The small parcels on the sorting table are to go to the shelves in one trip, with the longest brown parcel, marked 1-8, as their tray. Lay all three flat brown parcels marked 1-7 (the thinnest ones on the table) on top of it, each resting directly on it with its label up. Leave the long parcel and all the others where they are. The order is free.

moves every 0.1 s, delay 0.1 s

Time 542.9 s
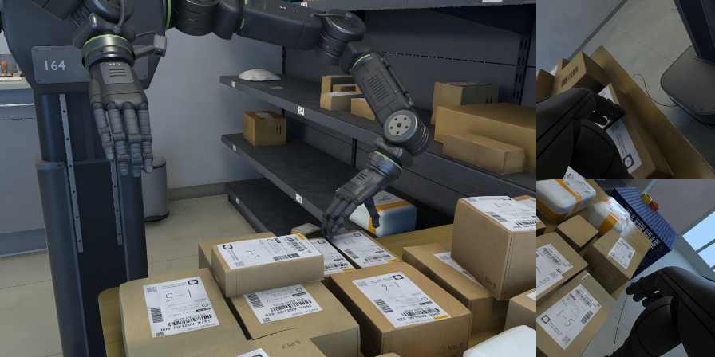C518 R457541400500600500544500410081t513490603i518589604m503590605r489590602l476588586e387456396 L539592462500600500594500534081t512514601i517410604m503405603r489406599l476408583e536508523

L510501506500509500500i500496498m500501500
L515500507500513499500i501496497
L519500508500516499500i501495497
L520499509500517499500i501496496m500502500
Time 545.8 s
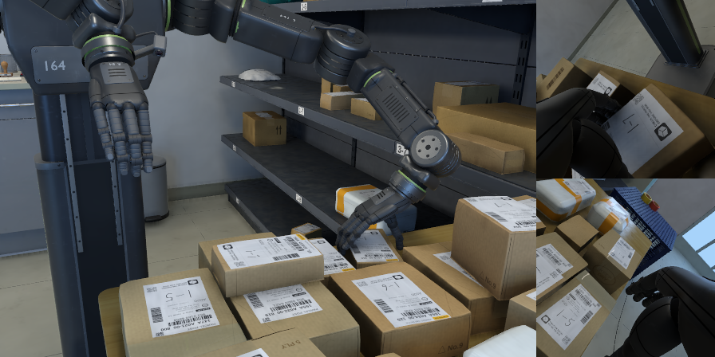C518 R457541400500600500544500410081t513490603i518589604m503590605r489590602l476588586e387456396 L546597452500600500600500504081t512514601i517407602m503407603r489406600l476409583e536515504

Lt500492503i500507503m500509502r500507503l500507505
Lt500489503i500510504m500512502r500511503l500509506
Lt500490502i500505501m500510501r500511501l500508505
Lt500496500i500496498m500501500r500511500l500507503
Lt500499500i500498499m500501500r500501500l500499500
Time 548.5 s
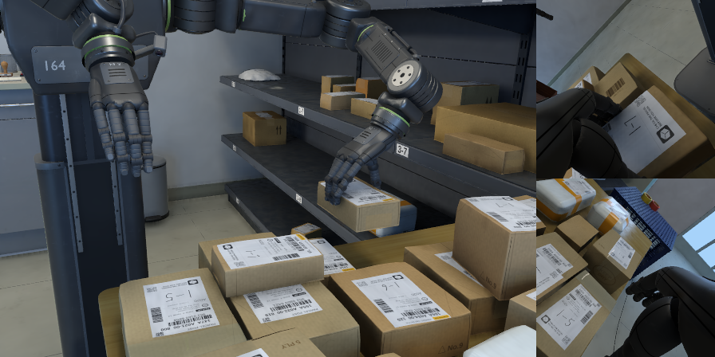C518 R457541400500600500544500410081t513490603i518589604m503590605r489590602l476588586e387456396 L534569447501600500591499542078t513506604i518415605m503417605r490416602l476410584e538499522

L473491489500476500500t500479503i499509502m500512500r500504501
L473490489500476501500
L473490489500476501500
L473490490499476500500
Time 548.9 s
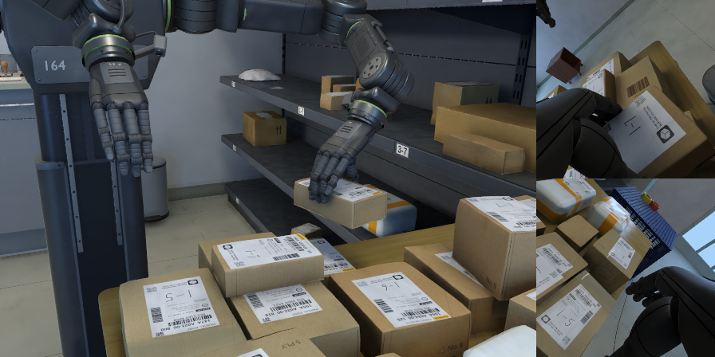C518 R457541400500600500544500410081t513490603i518589604m503590605r489590602l476588586e387456396 L526566444501600501576499565079t513507604i517415605m503417605r489416602l476410584e537497526

L473490490499476500500
L473490490499476500500
L473489490499476501500
L473490490500476501500
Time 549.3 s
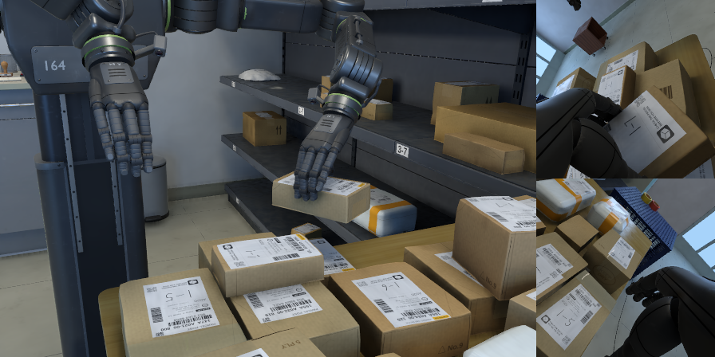C518 R457541400500600500544500410081t513490603i518589604m503590605r489590602l476588586e387456396 L517563440501600500555499583079t513507604i517415605m503417605r489417602l476410584e537496529

L473490490500476500500
L472490489500476500500
L472489489499476500500
L473489489499476500500
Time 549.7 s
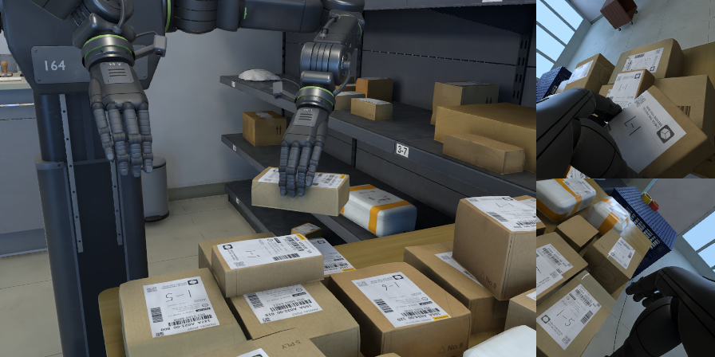C518 R457541400500600500544500410081t513490603i518589604m503590605r489590602l476588586e387456396 L507560437501600501527499596079t513507604i517415605m503417605r489417602l476410584e537497527

L474490489499476500500
L473490489499476500500
L473490489499476500500
L473490489500475500500e504508461
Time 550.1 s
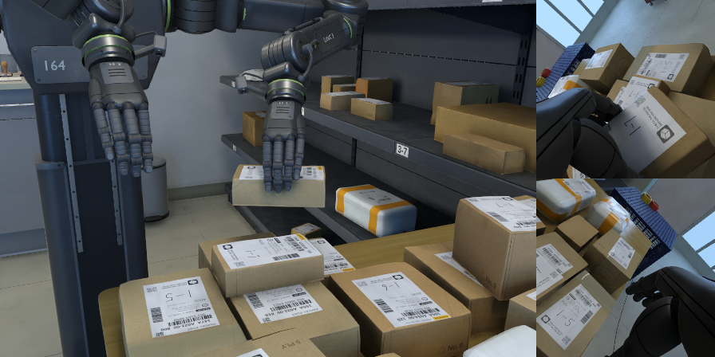C518 R457541400500600500544500410081t513490603i518589604m503590605r489590602l476588586e387456396 L499557433501600501500499600079t513507604i517415605m503417605r489417602l476410584e538500519

L473491489500475500500e503507455
L473498489500476500500e501509451
L475507490499478500500e497514452
L482524494499484500500e494520464
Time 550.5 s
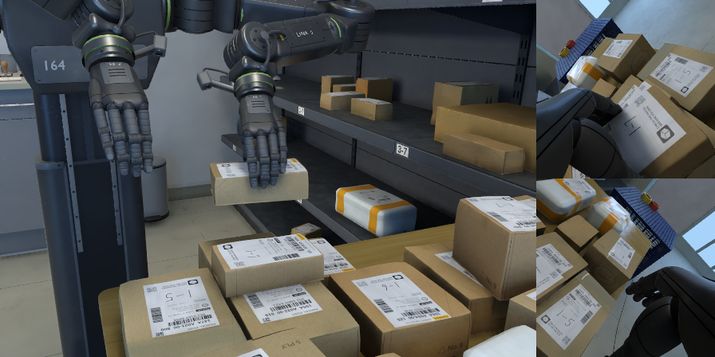C518 R457541400500600500544500410081t513490603i518589604m503590605r489590602l476588586e387456396 L491555430500600501476499597079t513507604i517415605m503417605r489417602l476410584e539503504

L489537497e494522479
L495540500
L498533501
L499519501500500500500
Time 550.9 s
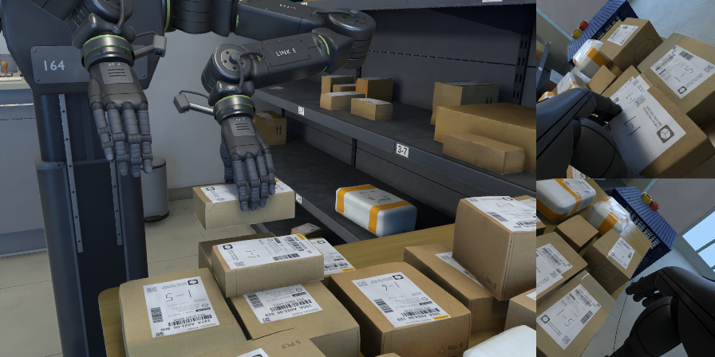C518 R457541400500600500544500410081t513490603i518589604m503590605r489590602l476588586e387456396 L488567428500600500465500594079t513507604i517415605m503417605r489417602l476410584e537509499

L499509501
Lt498478502i500508502r500503500
hold
hold
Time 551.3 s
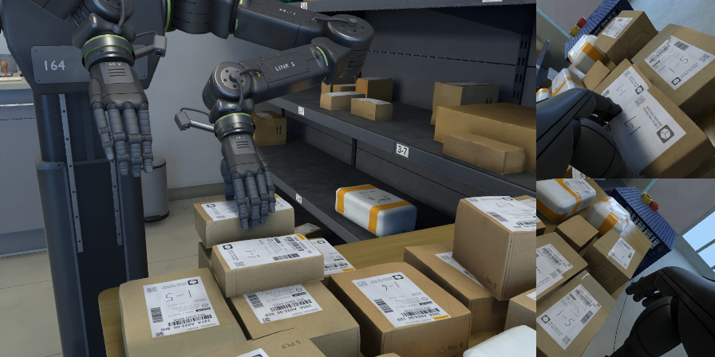C518 R457541400500600500544500410081t513490603i518589604m503590605r489590602l476588586e387456396 L488570429500600500465500594078t513507604i517414605m503417605r489416602l476410584e536511499

L499503501
L499508502500501500500
L499513502
L499513502
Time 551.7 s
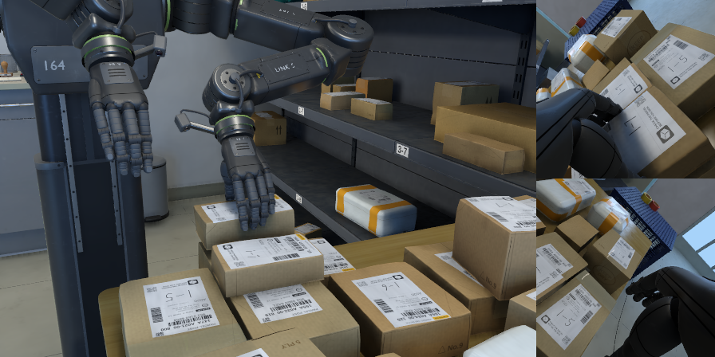C518 R457541400500600500544500410081t513490603i518589604m503590605r489590602l476588586e387456396 L488573429500600500466500594078t513506604i517414605m503417605r489416602l476410584e536512499

L499512502
L498509501t499485502i500507501m501509500
Lt500495501i500502500m500503500r500501500
L499502501t500501500i500499500m500499500r500499500
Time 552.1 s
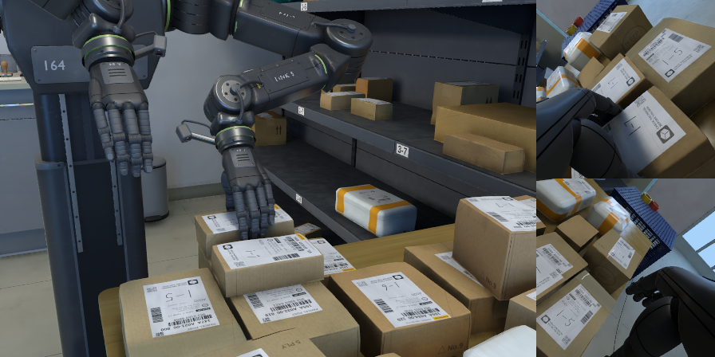C518 R457541400500600500544500410081t513490603i518589604m503590605r489590602l476588586e387456396 L488576429500600500466500594078t513507604i518415605m503417605r489416602l476410584e536513499

L499500501i500498500m500499500r500498500l500498499
L499500501t500501500m500498500r500498500l500497498
Li500499500m500498500r500497500l500497498
Lt500503499i500496498m500494499r500494499l500495496
Lt500504498i500494497m500493498r500493498l500495496
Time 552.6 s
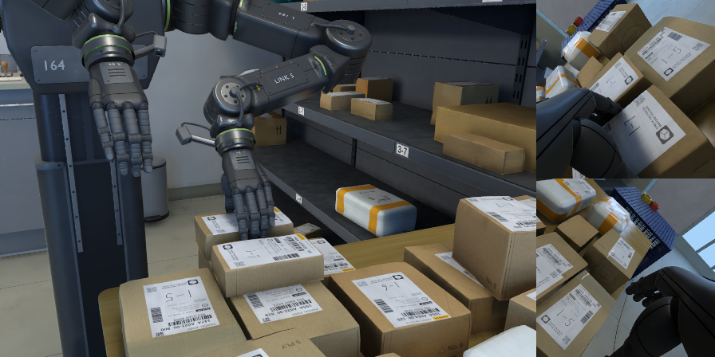C518 R457541400500600500544500410081t513490603i518589604m503590605r489590602l476588586e387456396 L488576429500600500466500594081t512512603i518409603m503411605r489410602l476405581e536513499

Lt500504497i500493496l500497498
Lt500502498i500493496l500501500
Lt501500500i500496498l500503502
Lt500499501i500500499r501500500l500503503
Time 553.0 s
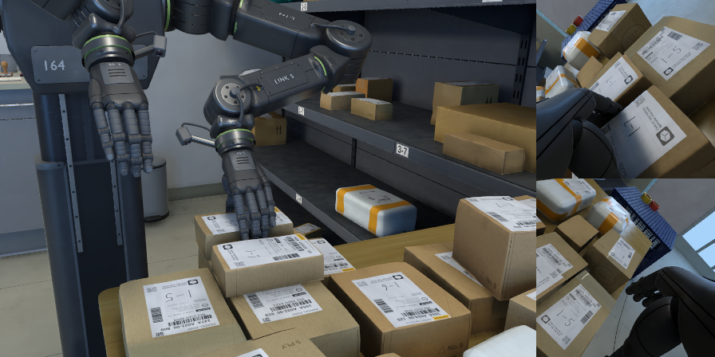C518 R457541400500600500544500410081t513490603i518589604m503590605r489590602l476588586e387456396 L488577429500600500466500594081t513515601i517406602m503407603r489407600l476406580e536513499

Ll500503503
Ll500503503
hold
hold
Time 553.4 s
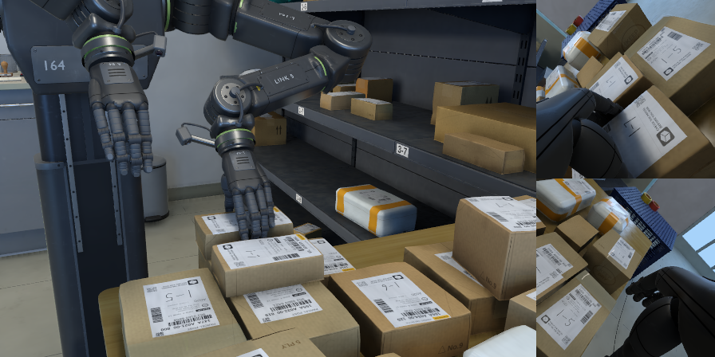C518 R457541400500600500544500410081t513490603i518589604m503590605r489590602l476588586e387456396 L488577429500600500466500594081t512514602i517409603m503407603r490407600l476409583e536513499

hold
L499490501
L500481501500501500500i500497499
L504474502500507500500
L508473504500513500500t500501499i500496498m500499499r500499500l500499499
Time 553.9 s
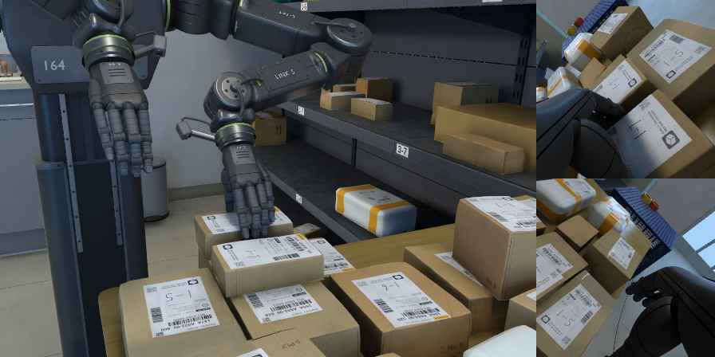C518 R457541400500600500544500410081t513490603i518589604m503590605r489590602l476588586e387456396 L488572429500600500468500595081t513514602i517407603m503407603r490407600l476409583e537511501

L512478505500518500500i500499499
L515484507500521500500i500499499
L516491507500523500500i501497498
L517494507500523500500
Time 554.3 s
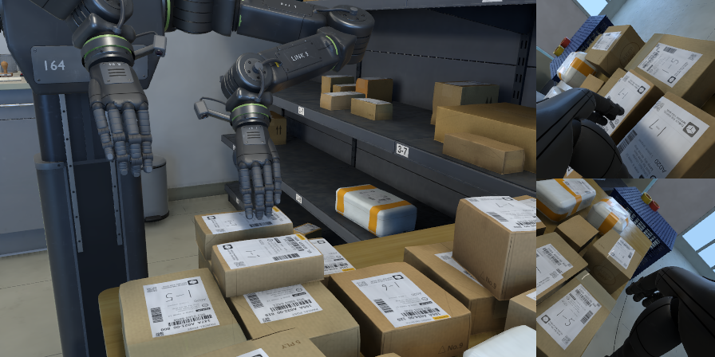C518 R457541400500600500544500410081t513490603i518589604m503590605r489590602l476588586e387456396 L493566431500600501490499599081t513515601i517409603m503406603r490406600l476408583e538504510

L516496507500523500500
L517497507500523500500i500496498
L516498507499524500500
L517498507499523500500
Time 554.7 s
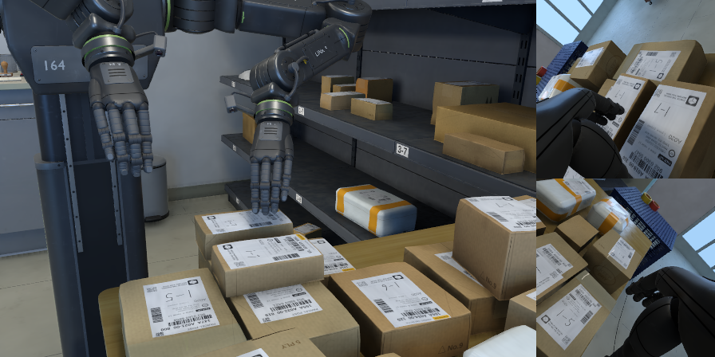C518 R457541400500600500544500410081t513490603i518589604m503590605r489590602l476588586e387456396 L499565433500600501517499599081t513515601i518408603m503406602r490406600l476408583e538500519

L517498507499523500500
L517498507500523500500
L516499506500524500500
L516499506500524500500
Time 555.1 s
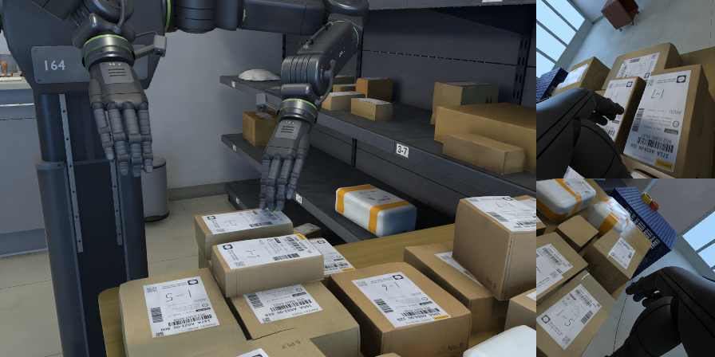C518 R457541400500600500544500410081t513490603i518589604m503590605r489590602l476588586e387456396 L506565436500600500545500589081t513515601i518408603m503406602r490406600l476408583e538497523

L516499506500523500500e501495499
L516498507500523500500
L516499507500523500500
L515499507500524500500
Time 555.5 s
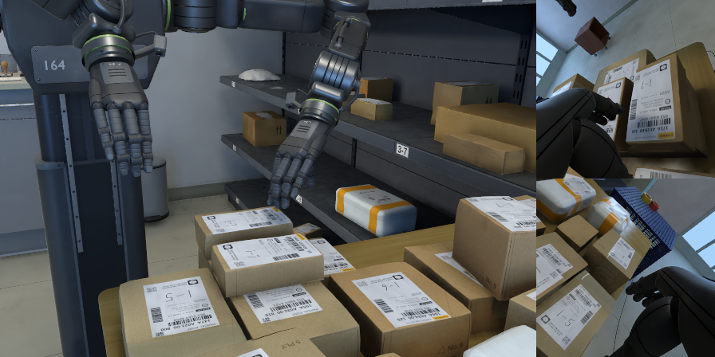C518 R457541400500600500544500410081t513490603i518589604m503590605r489590602l476588586e387456396 L511565437500600500564500577081t513515601i518408603m503406602r490406600l476408583e538496523

L515500507500524500500
L516500507500524500500
L516501507500524500500
L516501507500523500500
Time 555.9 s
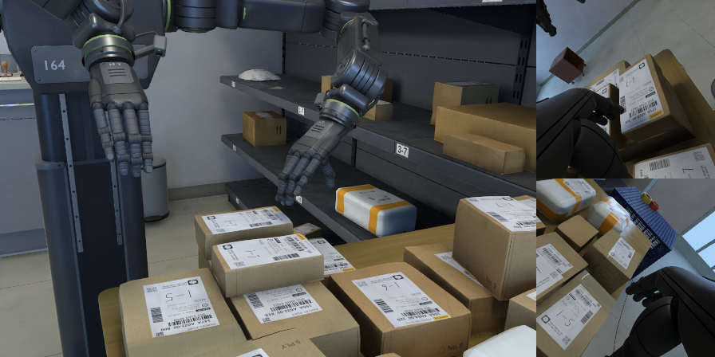C518 R457541400500600500544500410081t513490603i518589604m503590605r489590602l476588586e387456396 L517565440500600500585500553081t513515601i518408603m503406602r490406600l476408583e538497520

L515503507500523500500
L514506506500521500500
L510512505500516499500
L506516503500510499500
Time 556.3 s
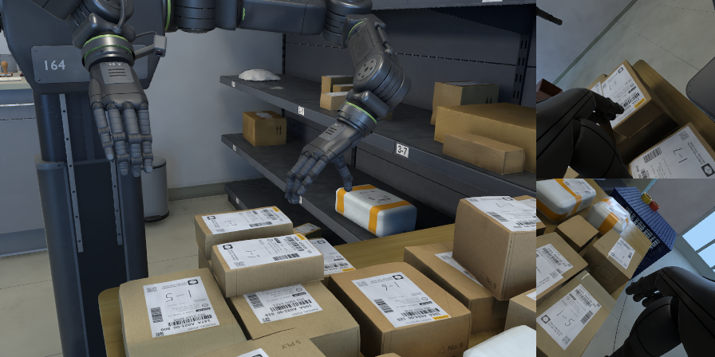C518 R457541400500600500544500410081t513490603i518589604m503590605r489590602l476588586e387456396 L522567441500600500594501535081t513515601i518407603m503406602r490406600l476408583e539498516

L502513502
hold
L499502501
hold
